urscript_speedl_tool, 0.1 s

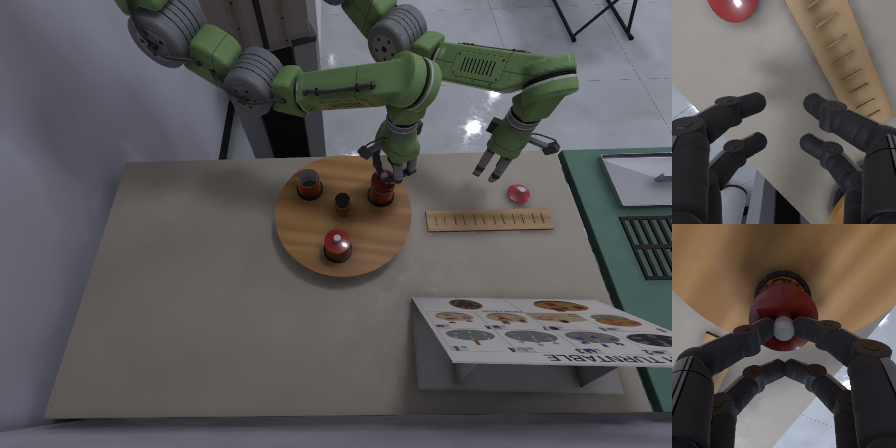R 108 628 431, 0 100 0, -51 -1 86, 10, tips 18 -13 146, 18 13 146, -18 6 143, -18 -5 143. L 348 653 457, 0 100 0, -56 0 -83, 28, tips 19 22 147, 18 -22 147, -18 -22 147, -18 22 147. Base. Camera 774, -3 90 43, 100 3 0

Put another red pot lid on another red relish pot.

speedl(in_tool([0.000, -0.001, 0.049, 0.00, 0.00, 0.00]), a=5) # right
rq_move(255) # right
set_thumb([0.000, 0.000, 0.000]) # right
set_index([0.000, 0.000, 0.000]) # right
set_middle([0.000, 0.000, 0.000]) # right
set_ring([0.000, 0.000, 0.000]) # right
speedl(in_tool([0.000, 0.000, 0.000, 0.00, 0.00, 0.00]), a=5) # left
rq_move(198) # left
set_thumb([0.000, 0.000, 0.000]) # left
set_index([0.000, 0.000, 0.000]) # left
set_middle([0.000, 0.000, 0.000]) # left
set_ring([0.000, 0.000, 0.000]) # left
set_base([0.000, 0.000, 0.00])
